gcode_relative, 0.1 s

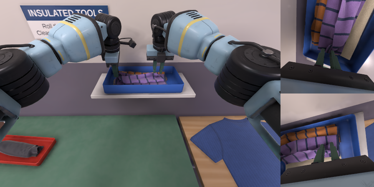R 653 -82 377, 24 0 -97, 1 -100 0, 19. L 645 114 369, 23 1 -97, -97 -5 -23, 18. Base. Head 0 36. Camera 106 0 634, 81 0 -58, 0 -100 0

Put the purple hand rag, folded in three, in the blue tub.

T1 G91 G1 X1.4 Y-0.7 Z3.7 A-0.2 B-0.6 C-0.1 S18.5
T2 G91 G1 X3.4 Y0.2 Z2.8 A0.5 B-1.3 C0.0 S17.9
